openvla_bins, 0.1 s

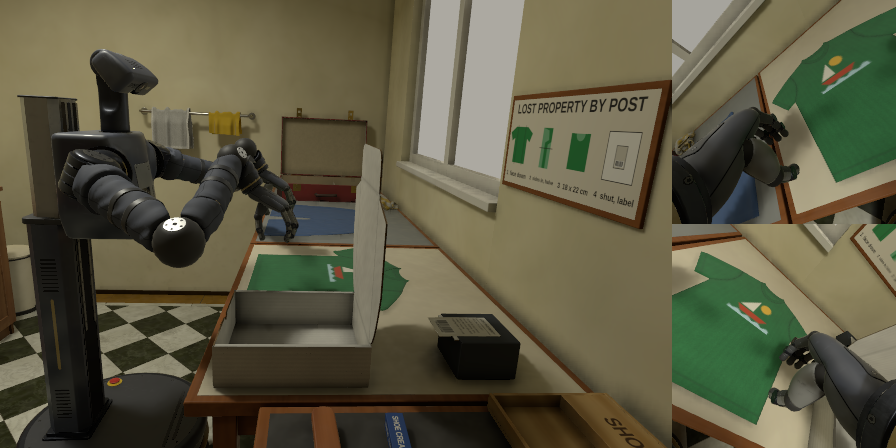R -159 31 1133, -5 97 23, 99 2 12, 47, tips 15 16 124, 21 78 125, 4 78 125, -12 78 122, -27 80 109. L -192 -41 1423, -5 97 23, -99 -2 -12, 47, tips 15 -16 124, 21 -78 125, 4 -78 125, -12 -78 122, -28 -80 109. Base. Camera 442, 5 -97 -23

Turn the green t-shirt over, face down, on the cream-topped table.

128 128 128 128 128 128 124 128 128 128 128 128 128 128 128 128 128 128 128 128 128 128 128 128 128 128 128 128 124 128 128 128 128 128 128 128 128 128 128 128 128 128 128 128 128 128 122
